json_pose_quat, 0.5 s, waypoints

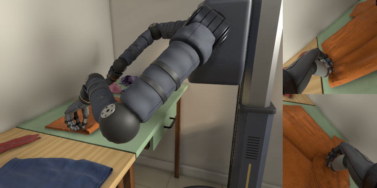R 597 -82 823, 0 0 -100, 97 25 0, 4, tips 15 37 124, 21 56 125, 4 56 125, -13 56 121, -28 59 109. L 542 194 821, -1 0 -100, -100 0 1, 4, tips 15 -37 125, 21 -56 125, 4 -56 125, -13 -57 122, -28 -59 109. Base. Camera 35 823 1201, 33 -89 -31, -94 -34 -4
{"right": {"position": [0.597, -0.082, 0.823], "rotation": [0.001, -0.613, -0.790, -0.002], "gripper": 0.004, "thumb": [0.015, 0.037, 0.124], "index": [0.021, 0.056, 0.125], "middle": [0.004, 0.056, 0.125], "ring": [-0.013, 0.056, 0.121], "little": [-0.028, 0.059, 0.109]}, "left": {"position": [0.542, 0.194, 0.821], "rotation": [0.003, 0.708, -0.706, -0.001], "gripper": 0.004, "thumb": [0.015, -0.037, 0.125], "index": [0.021, -0.056, 0.125], "middle": [0.004, -0.056, 0.125], "ring": [-0.013, -0.057, 0.122], "little": [-0.028, -0.059, 0.109]}, "base": [0.000, 0.000, 0.000]}

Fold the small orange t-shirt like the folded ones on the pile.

{"right": {"position": [0.660, -0.079, 0.857], "rotation": [0.001, -0.571, -0.821, -0.002], "gripper": 0.005, "middle": [0.004, 0.057, 0.125], "little": [-0.027, 0.059, 0.109]}, "left": {"position": [0.598, 0.194, 0.853], "rotation": [0.003, 0.708, -0.706, 0.000], "index": [0.021, -0.055, 0.125], "middle": [0.005, -0.057, 0.125]}}
